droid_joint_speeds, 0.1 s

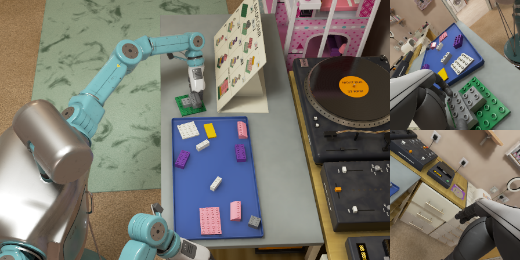R joints 119 37 -73 112 -106 99 -109, 532 -131 250, 0 0 -100, 100 0 0, 96, tips 15 -12 123, 21 106 124, 4 106 125. L joints -45 100 31 46 149 -85 -110, 399 631 27, -2 1 -100, -45 89 1, 33, tips 16 -15 108, 15 -81 110, 6 -45 62. Torso joints 179. Base. Camera 614 -685 1500, -10 62 -78, 98 18 2

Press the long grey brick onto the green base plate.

[0.00, 0.00, 0.00, 0.00, 0.00, 0.00, 0.00, 0.00, 0.000, 0.000, 0.000, 0.000, 0.000, 0.000, 0.000, 0.000, 0.000, -0.19, 0.04, 0.01, -0.05, 0.14, 0.05, -0.10, 0.81, 0.000, 0.000, 0.000, 0.000, 0.000, 0.000, 0.000, 0.000, 0.000, 0.000, 0.000, 0.000, 0.00]
